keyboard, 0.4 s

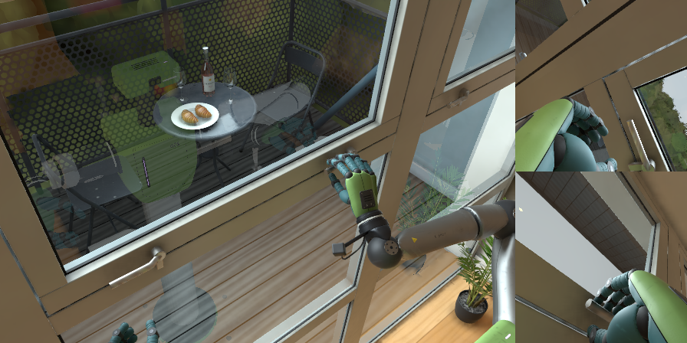R 182 705 812, -40 19 89, 0 -98 21, 23, tips 15 30 124, 24 69 126, 4 68 126, -13 74 122, -28 74 109. L -202 710 404, 0 2 100, 94 -33 0, 31, tips 15 -24 124, 21 -70 126, 4 -70 125, -12 -70 122, -28 -72 109. Camera 2180, 0 66 75, 100 0 0

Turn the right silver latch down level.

R> d24 r5 s43 k7 j10 z19 thumb 0 -4 1 index -2 1 1 middle -1 4 0 ring 0 -2 1 little 0 -2 1
